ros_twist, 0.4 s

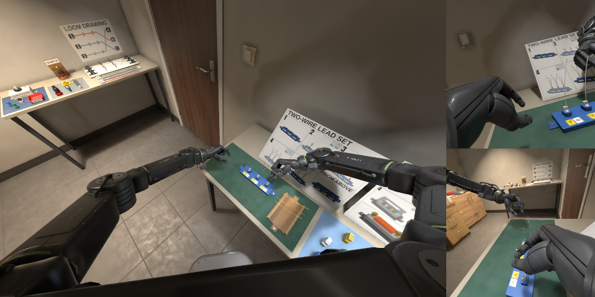R 425 -266 112, -42 61 -67, 83 56 -1, 0, tips 12 32 105, 14 46 106, 6 37 61, -8 34 54, -18 33 49. L 562 -76 94, -7 -68 -73, -65 58 -48, 8, tips 13 -24 105, 13 -54 105, 5 -37 62, -8 -34 55, -18 -33 50. Base. Camera 130 -10 695, 63 -7 -77, -11 -99 0

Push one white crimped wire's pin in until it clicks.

right_twist: {linear: {x: 0.000, y: 0.000, z: 0.000}, angular: {x: 0.00, y: 0.00, z: 0.00}}
right_gripper: {position: 0.005}
right_thumb: {thumb_x: 0.000, thumb_y: -0.010, thumb_z: -0.001}
right_index: {index_x: 0.000, index_y: 0.011, index_z: 0.000}
right_middle: {middle_x: 0.000, middle_y: 0.000, middle_z: 0.003}
right_ring: {ring_x: 0.000, ring_y: 0.000, ring_z: 0.000}
right_little: {little_x: 0.000, little_y: 0.000, little_z: 0.003}
left_twist: {linear: {x: 0.000, y: 0.000, z: 0.000}, angular: {x: 0.00, y: 0.00, z: 0.00}}
left_gripper: {position: 0.009}
left_thumb: {thumb_x: 0.000, thumb_y: 0.000, thumb_z: 0.000}
left_index: {index_x: 0.000, index_y: 0.000, index_z: 0.000}
left_middle: {middle_x: 0.000, middle_y: 0.000, middle_z: 0.000}
left_ring: {ring_x: 0.000, ring_y: 0.000, ring_z: 0.000}
left_little: {little_x: 0.000, little_y: 0.000, little_z: 0.000}
cmd_vel: {linear: {x: 0.000, y: 0.000}, angular: {z: 0.000}}
